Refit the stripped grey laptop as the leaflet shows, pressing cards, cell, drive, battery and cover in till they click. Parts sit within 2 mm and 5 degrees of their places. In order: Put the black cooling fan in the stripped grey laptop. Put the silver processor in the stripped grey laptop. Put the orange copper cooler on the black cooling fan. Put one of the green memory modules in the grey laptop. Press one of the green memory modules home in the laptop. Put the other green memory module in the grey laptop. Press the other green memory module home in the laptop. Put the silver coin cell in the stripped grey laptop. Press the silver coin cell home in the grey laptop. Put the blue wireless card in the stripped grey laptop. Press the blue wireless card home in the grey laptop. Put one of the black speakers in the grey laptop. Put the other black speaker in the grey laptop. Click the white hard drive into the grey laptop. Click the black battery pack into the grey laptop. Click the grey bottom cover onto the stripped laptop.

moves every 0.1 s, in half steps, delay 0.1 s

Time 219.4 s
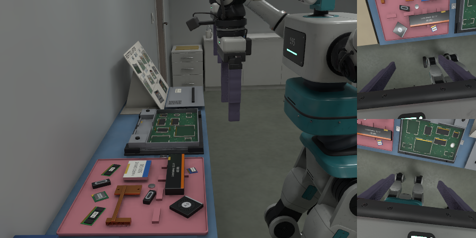C521 R529559535500600500500500600128e550505605 L525574446500600500500500600128e586501402

hold
B503500495
B510500481
B520499464
R495502503 L495502503 B528499450
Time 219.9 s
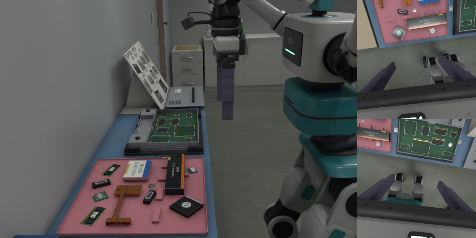C521 R526559540500600500506500600128e551505609 L518574452500600500506500600128e575501404

B534498440
L498500502 B536498436
B534498438
B529499447
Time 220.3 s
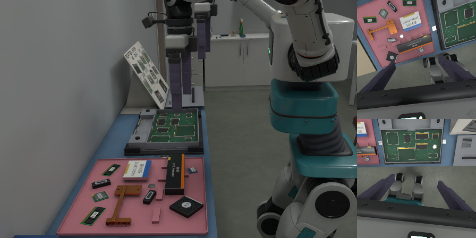C521 R517559557500600500523500597128e553505619 L494574471500600500522500598128e548501413

B522499460
B513499476
hold
R503498496 L505498497
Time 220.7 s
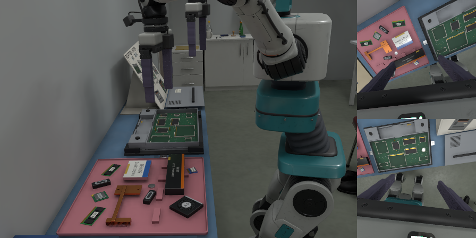C521 R513560568500600500533500594128e556505628 L481574486500600500533500595128e524500424

hold
hold
hold
hold
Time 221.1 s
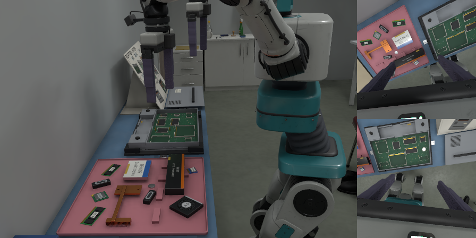C521 R513559567500600500532500595128e556505628 L482574485500600500532500595128e525501423

hold
R507504511500506500500 L504508488500502500500
R516508528500514500500 L506520475500506500460
R531514551500526500500 L513534451500510500460
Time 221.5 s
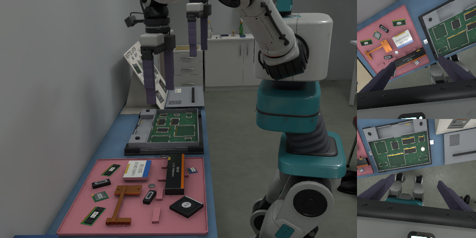C521 R514560569500600500536500593128e557505629 L482575483500600500533500594128e525501423

R545520571500538500500 L518548430500514500460
R554524588500548500500e578518567 L522560414500516500500
R558526595500550498500e588524565 L524564410498518500500
R550522578500542498500 L520554426498516500464
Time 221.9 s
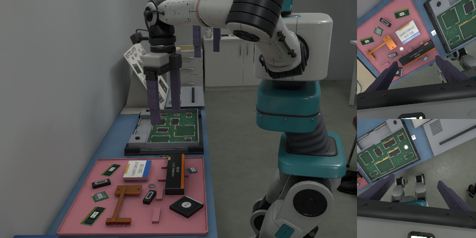C521 R526565589499600499566501575128e575510645 L487588465500600501545499589090e532523404

R538518560502532498500 L514540443496512499500
R529514552502526498500 L511534449496510499500
R529514550500526498500 L513534451498510500500
R531514551500528498500 L513536451498510500500e516632502
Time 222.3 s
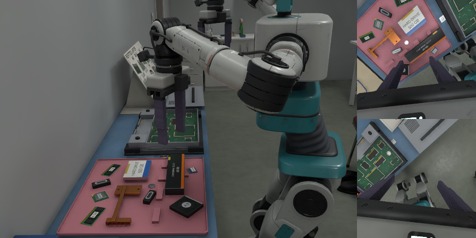C521 R532569600500600500580501561128e584515651 L490595455499600501552499585075e535546398

R533514553502528500500 L515538448496508499500e545548492
R535516555502528500500 L516538442494510499500e554526487
R536518558500530498500 L514540441496510499500e558532490
R544522577500540498500 L515552431498514500500e572542494
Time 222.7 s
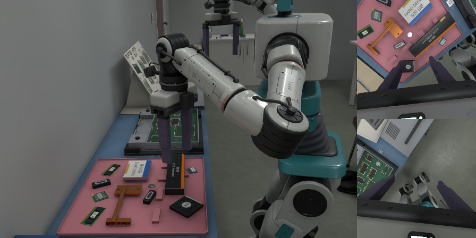C521 R540572612500600500591500541128e596522656 L493604444500600501559499581075e542568398

R556526592502548500500 L521562424498514500500e581536495
R558524591502548500500 L519562436498512500500e574514494
R548522577502542498500 L512554457498508500500e551504497
R531516555502530498500 L503540476498504500500
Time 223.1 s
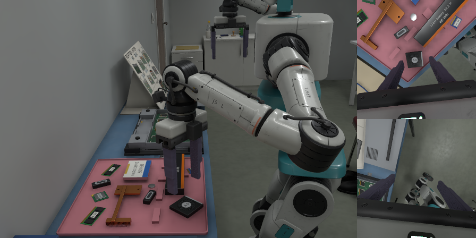C521 R551577630499600499600501508128e613536660 L497617430500600501566499575075e558575397

R519510535502518498500 L499524492
R510504517 L500510498
hold
R500498500500500500500
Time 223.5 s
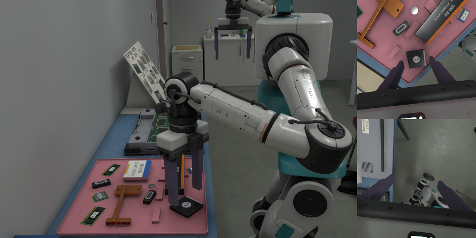C521 R555579637500600500600500496128e620542660 L497621428500600500567500574075e562576397

hold
R500500500 L500502500
L500512500
L500524498
L500530498
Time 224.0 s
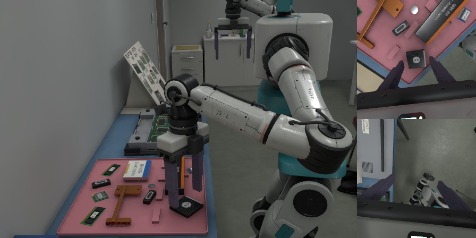C521 R555579637500600500600500496128e620543660 L497624428500600500567500574075e563576397

L500532500
L500524500
L500514500
hold
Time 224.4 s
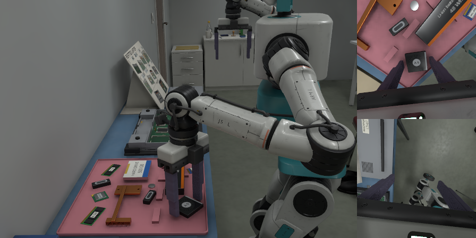C521 R555579637500600500600500496128e620543660 L497629428500600500567500574075e564577397

hold
L500500500500500500471
hold
hold
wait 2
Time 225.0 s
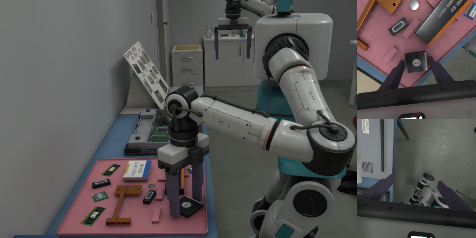C521 R555579637500600500600500496128e620542660 L497629428500600500567500574061e564577398

hold
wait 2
L500490500
L500478502
L500462502
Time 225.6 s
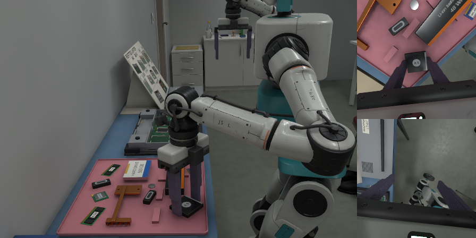C521 R555579637500600500600500496128e620542660 L497629428500600500567500574059e564577397

L499450504498504500500
L496448516498512500500
L494454531500524500500
L489470551500538498500
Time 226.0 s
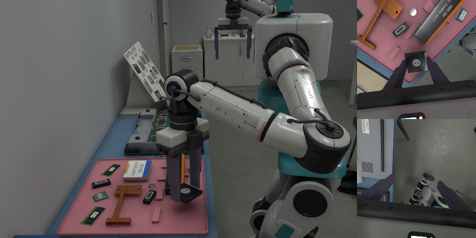C521 R555579637500600500600500496128e620542660 L497619430500600499570501571059e560575397

L485484569500550498500e445448492
L483494580502558500500e440436496
L482498586502564500500
L482500588502566500500
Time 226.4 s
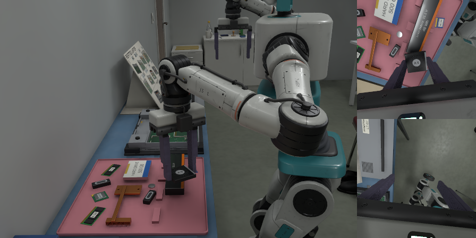C521 R555579637500600500600500496128e620542660 L493614444500600499591500542059e548564395

L482500588504566501500
L482500588504564501500
L480500588502564500500
L480500588502566500500
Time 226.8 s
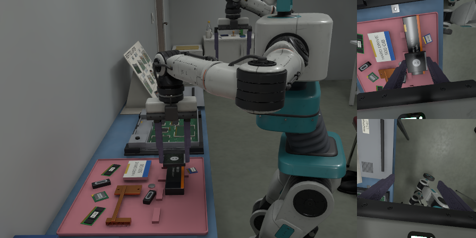C521 R555579637500600500600500496128e620542660 L489614463500600499600500493059e530544400

L482500590504566501500e428438567
L480500590504564501500
L480500588504564501500e440446581
L480500588504566501500
